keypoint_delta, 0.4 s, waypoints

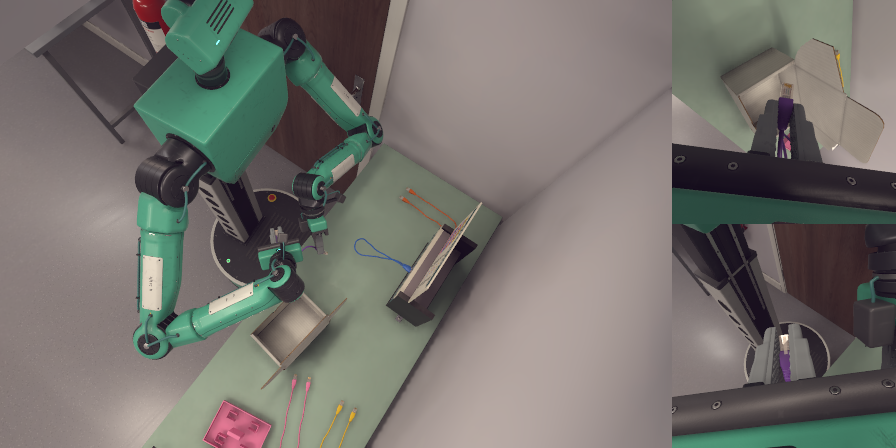R -128 1027 363, -21 53 82, 97 0 25, 10. L -5 1105 342, 15 78 -61, 28 -62 -73, 13. Base. Camera 1396, 4 93 36, 100 -4 0

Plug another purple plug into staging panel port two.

R489589510512502503492502497 L482460515520489499552471481 B500500500
